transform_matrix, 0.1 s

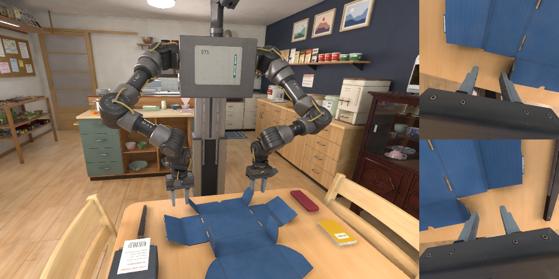R 376 -189 767, 0 0 -100, 15 -99 0, 44. L 326 165 767, 0 0 -100, 14 -99 0, 44. Base. Camera 1139 -186 1290, -94 14 -31, 14 99 2
right matrix: 0.989 0.145 0.001 0.376 0.145 -0.989 0.002 -0.189 0.002 -0.002 -1.000 0.767; gripper: 0.044
left matrix: 0.990 0.142 0.003 0.326 0.142 -0.990 0.000 0.165 0.003 0.000 -1.000 0.767; gripper: 0.044
base: 0.000 0.000 0.000

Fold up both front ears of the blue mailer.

right matrix: 0.996 0.085 0.001 0.360 0.085 -0.996 0.002 -0.167 0.001 -0.002 -1.000 0.768
left matrix: 0.997 0.082 0.002 0.332 0.082 -0.997 0.000 0.183 0.002 0.000 -1.000 0.769
